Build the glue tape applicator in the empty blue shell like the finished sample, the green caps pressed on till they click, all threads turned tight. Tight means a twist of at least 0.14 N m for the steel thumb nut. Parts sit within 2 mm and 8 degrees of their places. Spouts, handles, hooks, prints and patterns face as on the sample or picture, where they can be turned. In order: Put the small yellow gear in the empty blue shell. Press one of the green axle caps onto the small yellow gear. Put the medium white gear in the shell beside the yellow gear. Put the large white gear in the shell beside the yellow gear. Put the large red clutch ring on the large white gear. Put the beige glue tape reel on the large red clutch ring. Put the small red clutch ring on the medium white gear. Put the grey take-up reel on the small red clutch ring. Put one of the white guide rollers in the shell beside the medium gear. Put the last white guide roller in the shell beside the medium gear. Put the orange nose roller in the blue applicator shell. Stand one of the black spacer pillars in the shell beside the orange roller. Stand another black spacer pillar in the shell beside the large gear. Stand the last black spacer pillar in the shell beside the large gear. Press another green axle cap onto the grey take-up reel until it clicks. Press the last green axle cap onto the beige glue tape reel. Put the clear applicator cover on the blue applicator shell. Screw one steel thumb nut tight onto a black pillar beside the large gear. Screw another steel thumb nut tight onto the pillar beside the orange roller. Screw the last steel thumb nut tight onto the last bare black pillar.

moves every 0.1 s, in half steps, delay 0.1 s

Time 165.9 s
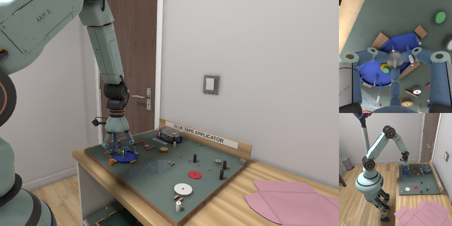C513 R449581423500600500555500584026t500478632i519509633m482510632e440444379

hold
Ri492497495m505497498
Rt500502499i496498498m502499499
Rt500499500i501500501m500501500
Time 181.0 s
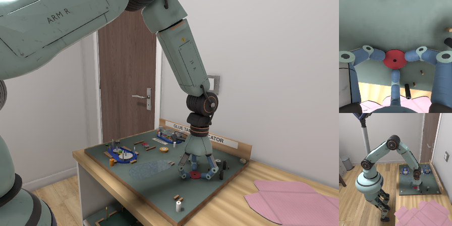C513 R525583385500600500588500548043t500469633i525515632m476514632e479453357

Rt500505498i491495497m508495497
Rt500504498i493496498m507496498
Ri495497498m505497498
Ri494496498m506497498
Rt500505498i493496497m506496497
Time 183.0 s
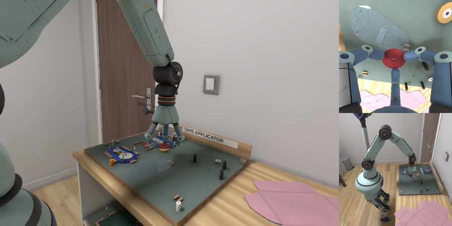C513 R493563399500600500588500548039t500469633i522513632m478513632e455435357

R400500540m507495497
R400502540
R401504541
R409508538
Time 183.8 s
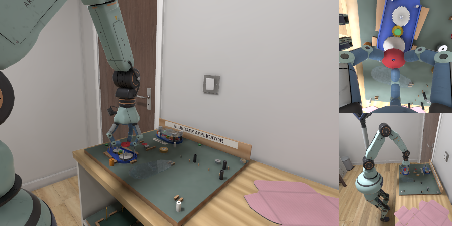C513 R462570412500600500588500548039t500469633i522513632m478512633e443435365

R500522500
hold
hold
hold
R500504500
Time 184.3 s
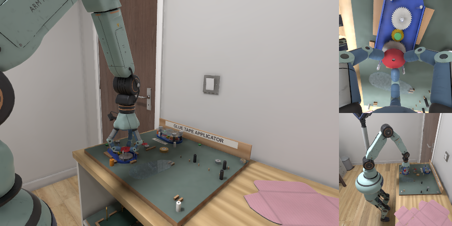C513 R462574412499600500588500548039t500469633i522513632m478512633e445438369

R500508500
R499510498
R500510500
R500510500
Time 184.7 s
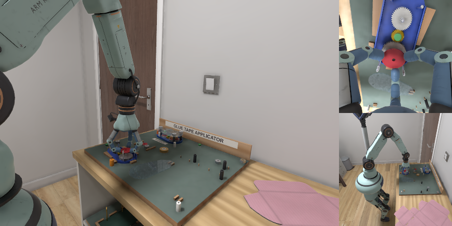C513 R461576412499600500588500548039t500469633i522513632m478512633e445439370

R500510500
R500508500
R500508500
R500506500
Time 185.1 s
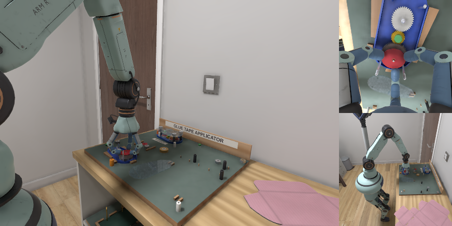C513 R462578412499600500588500548039t500469633i522513632m478512633e446440371

R500508500i492494496m508495496
R500510500
R500510500
R500508500
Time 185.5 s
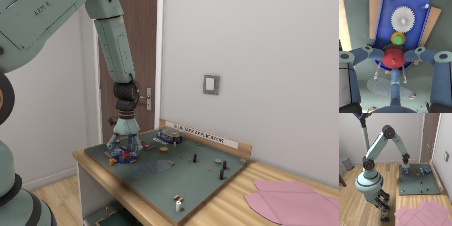C513 R462580412499600500588500548039t500469633i522512633m478512633e446441372

hold
hold
hold
Rt500504498i494496496m505496496
Rt500502500i498498499m502499499
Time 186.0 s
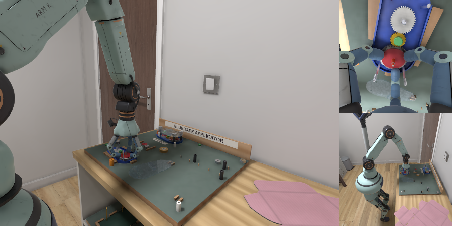C513 R462581412499600500588500548039t500469633i522512633m478512633e447442373

Rt500499501i501501500m499501500
Rt500497504i503502500m497502500
hold
Rt500498502i504503500m496502500
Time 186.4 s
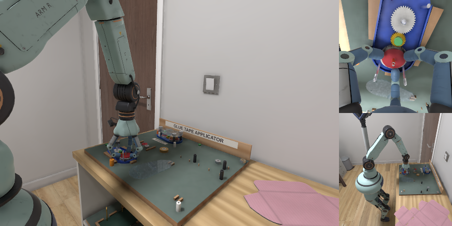C513 R462580412499600500588500548042t500468635i524513633m476513633e447442373

Ri503502500
Rt500497501m498501500
hold
Rt500496501
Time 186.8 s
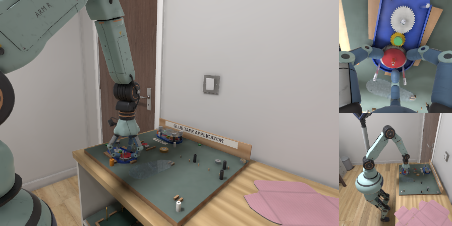C513 R462580412499600500588501548047t500467635i527515633m473515633e447442373

R500498500t500497500
R499482498t500498499
R500462500t500502498i501501500m499501500
R504438502t500504497
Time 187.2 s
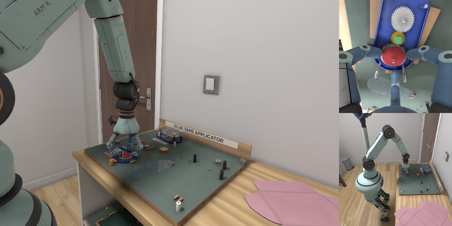C513 R462576412499600500588500548049t500465634i527515633m473515633e445439370

R515424506t500503498
R545444524t500501499
R577476543
R593496551t500500501
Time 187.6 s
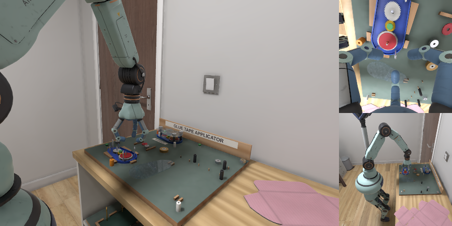C513 R471564417499600500588500548049t500468632i528516633m472516633e447436366

R594502550
R592506546
R588512544
R568532534
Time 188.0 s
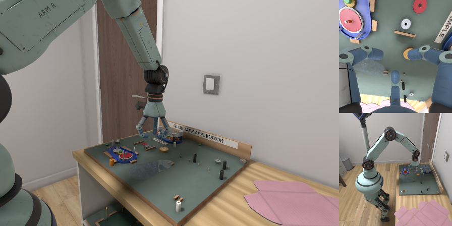C513 R491566427499600500588501548049t500468633i528516633m472516633e457446372

R542552523
R521556512
R506544505
R500524500
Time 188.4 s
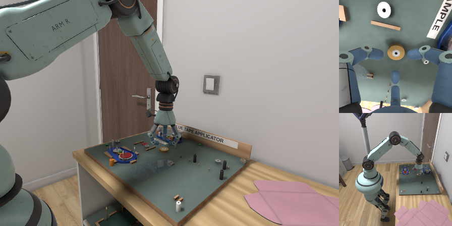C513 R497575430499600500588501548049t500468633i528516633m472516633e461454376

hold
hold
R500500500
R500502500i499499500m501500500
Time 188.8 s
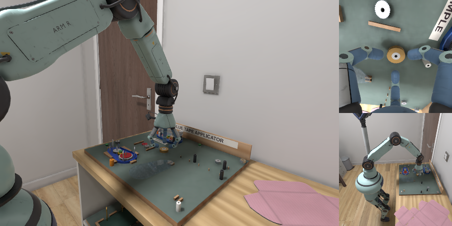C513 R497577430500600500588500548049t500468633i528516633m472516633e462455377

R501514502t500503499i496498498m504498498
R501526502t500501500i499500500m501500500
R500528500t500500499
R500522500t500499500
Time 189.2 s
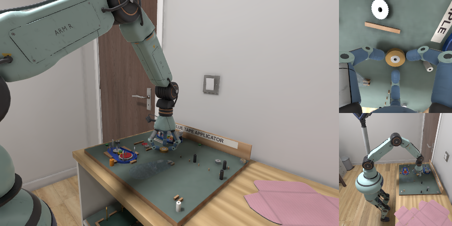C513 R498582430500600500588500548045t500469633i526516632m474515632e463458379

R500510500i501500500m499500500
hold
hold
Rt500504500i496497500m504498500
hold
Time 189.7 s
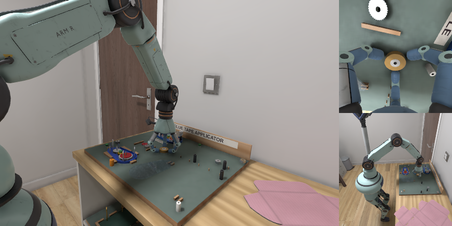C513 R498583430500600500588500548045t500469633i526515632m474515632e463459379

Ri496498500m504498500
Rt500506500i496498500m504497500
Ri496498500m504497500
Rt500500499i498499500m500499500
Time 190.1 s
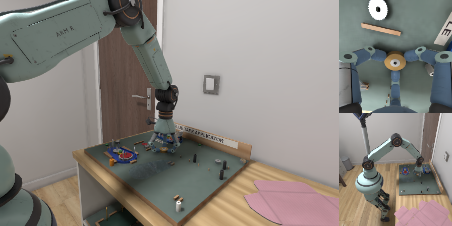C513 R498583430500600500588500548036t500474633i522513633m478513633e463459379

R500502500t500500498i497498498m503498498
Rt500503497i495497496m506497496
Rt500506498i493496496m508496496
Rt500505498
hold
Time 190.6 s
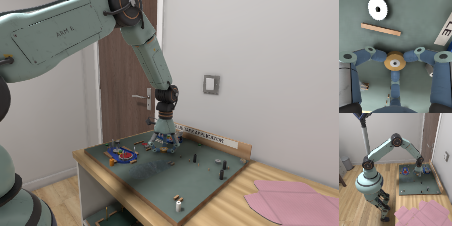C513 R498583430500600500588500548034t500474632i521512632m479512632e463459379

hold
R500488500
R500474500
R500452500
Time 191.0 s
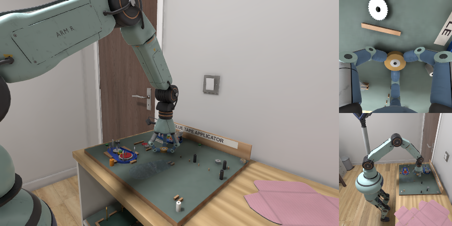C513 R498581430500600500588500548034t500474632i521512632m479512632e463457379

R496436498
R479428488
R456432478
R432458466
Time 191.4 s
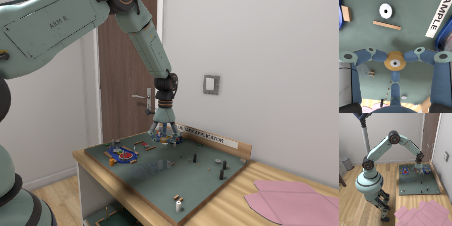C513 R496570429500600500588500548034t500474632i521512632m479512632e459450374

R418484456
R414496454
R414498454
R413502453
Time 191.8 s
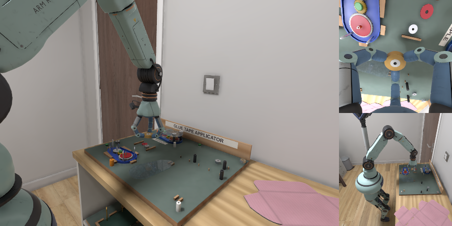C513 R477564420500600500588500548034t500474632i521512632m479512632e448437366

R418508456
R442524469
R468542484
R488546494
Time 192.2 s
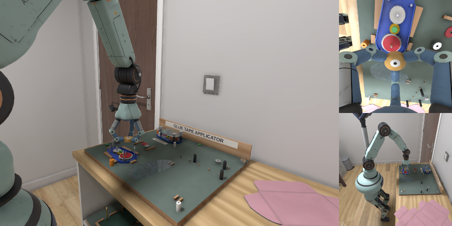C513 R461568412500600500588500548034t500474632i521512632m479512632e443435366

R497536500500500500500
R500520500
hold
hold
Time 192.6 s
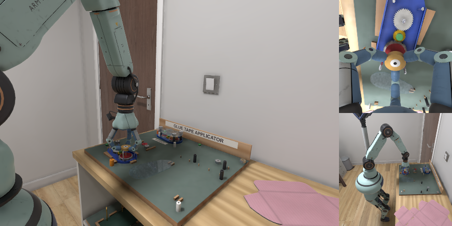C513 R461574412500600500588500548034t500474632i521512632m479512632e444438369

R500502500
R500506500
R500508500
R500508500
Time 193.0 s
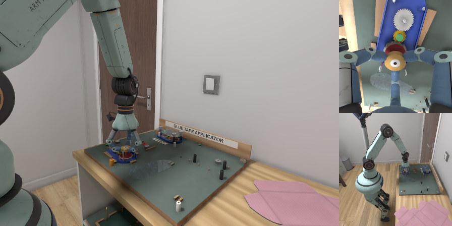C513 R461575411500600500588500548034t500474632i521512632m479512632e445438369

R500510500
R500510500
R500510500
R500508500
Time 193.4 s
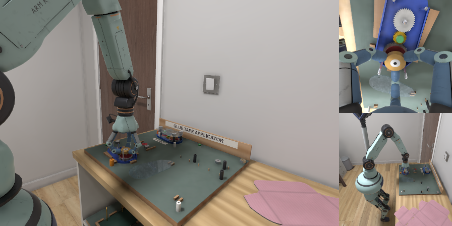C513 R461577411500600500588500548034t500474632i521512632m479512632e445439370

R500506500
R500506500
R500506500
R500508500
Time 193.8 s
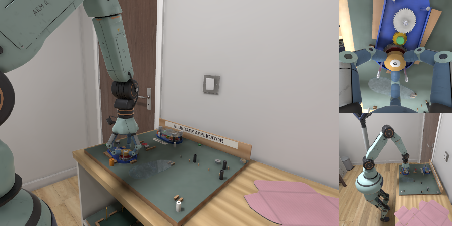C513 R461579411500600500588500548034t500474632i521512632m479512632e446440372

R500510500
hold
hold
hold
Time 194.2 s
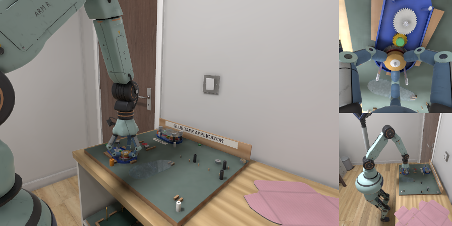C513 R461580412500600500588500548035t500474632i522512632m478512632e446441372

Rt500503499i495497498m505498498
Rt500501499i498499499m502499499
Rt500499500i501500500m499500500
Rt500497500i503502500m497501500
Rt500496500i503502500m497502500
hold
Ri502501500m498502500
Rm498501500
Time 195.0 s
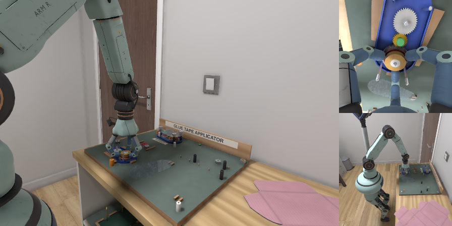C513 R461580411500600500588500548042t500470632i525514632m475514632e446441372

Ri501501500
R500498500
R500494500
R500480500
R501464502
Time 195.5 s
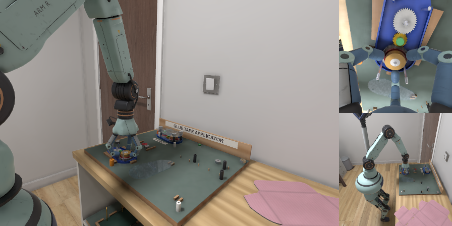C513 R461578412500600500588500548045t500470632i526515632m474515632e445440371

R503440508
R507428520
R518448551500502500500
R530480585
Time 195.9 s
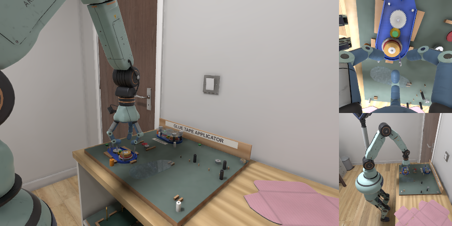C513 R462566415500600501588499548045t500470632i526515632m474515632e443435365

R537498600498502501500
R538504601
R534512592500502500500
R530522585
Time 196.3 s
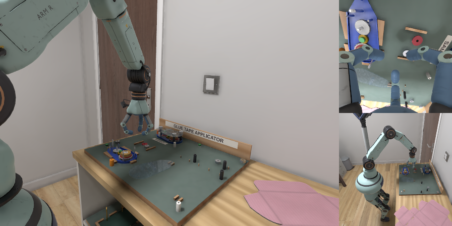C513 R470565436499600499588501547045t500470632i526515632m474515632e446443374

R521542559502502499500
R512558533
R507556512502502499500
R501542502
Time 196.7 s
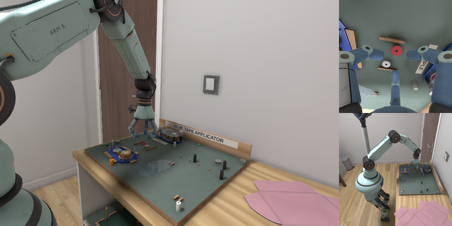C513 R474576447500600499589501545045t500470632i526515632m474515632e450457386

R500524500
hold
hold
hold
R502508499t500503500i497498500m504498500
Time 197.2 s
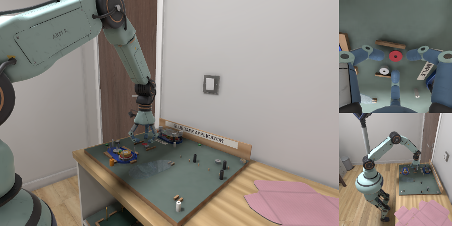C513 R474579447500600500589500545045t500470632i526515632m474515632e450459387

R502518499
R500520500t500504500
R500516500i498499499m502499499
R500510500t500499500i500500501m500500501
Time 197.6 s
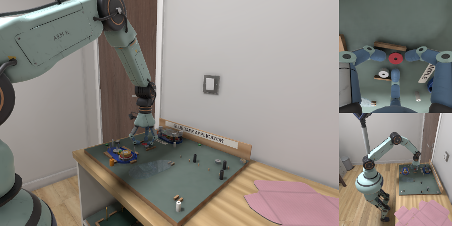C513 R474583447500600500589500545037t500473632i523513632m477513632e451461388

Rt500501500i497498499m503498499
Rt500504498i494496497m507496497
Rt500506498i492496496m508496496
Rt500504501i497499501m503499501
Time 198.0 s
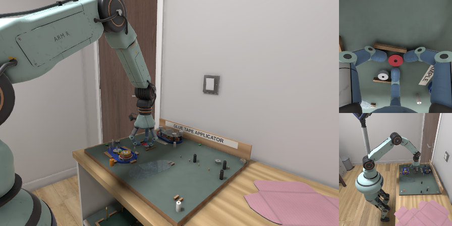C513 R474584447500600500589500545029t500476631i519511630m481511630e451461388

Rt500502502i499500503m501499503
Rt500502502i499499503m501499503
Rt500503501i497498501m503498501
Rt500504500m504498500
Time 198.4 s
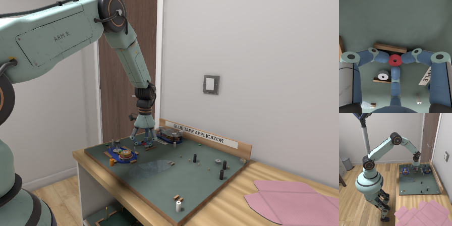C513 R474583447500600500589500545023t500479633i517510632m484509632e451461388

Rt500501499i498499499m502499499
Rt500503498i496497497m504497497
hold
hold
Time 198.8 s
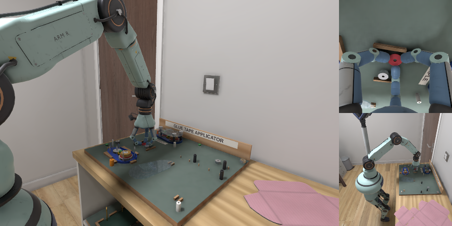C513 R474583447500600500589500545022t500479632i516509632m485509632e451461388

hold
R500490500
R500474500500498500500
R500450500500492500500
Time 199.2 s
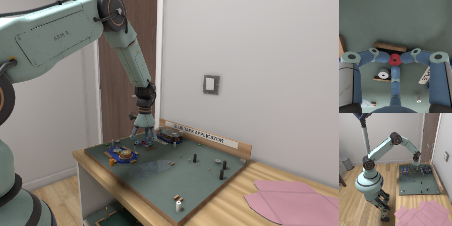C513 R474581447500600500589500545022t500479633i516509632m485509632e451459387

R495432496500482500500t500504498i495497497m505497497
R477428480500476500500
R456440458500474500500t500505497i493497496m506496496
R439464441500474500500
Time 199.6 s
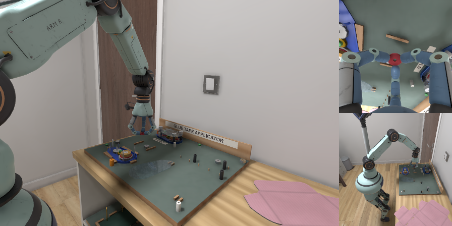C513 R469567442500600500581500559022t500479633i516509632m485509632e446448380

R427486429500472500500
R426498428498472501500
R430504433498474501500
R446520448498474501500
